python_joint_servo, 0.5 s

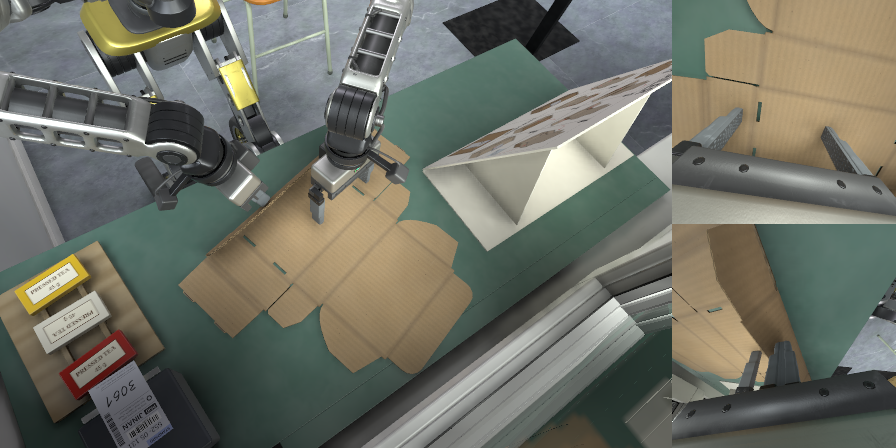R joints 114 36 -117 100 -66 51 -46, 485 -73 48, 16 40 -90, -97 -12 -23, 0. L joints 99 13 -101 68 97 -83 65, 543 56 15, 7 1 -100, 19 -98 0, 110. Torso joints 219. Base. Camera 788 -218 663, -29 32 -90, 58 81 11
right.servo_j([1.997, 0.625, -2.036, 1.738, -1.150, 0.884, -0.798])
right.gripper.move(0.000)
left.servo_j([1.721, 0.234, -1.762, 1.188, 1.699, -1.450, 1.128])
left.gripper.move(0.110)
torso.move(0.219)
base.move(0.000, 0.000, 0.000)

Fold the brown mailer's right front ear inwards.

right.servo_j([2.090, 0.807, -2.157, 1.927, -1.355, 0.956, -0.834])
left.servo_j([1.696, 0.236, -1.772, 1.192, 1.696, -1.432, 1.117])
torso.move(0.218)
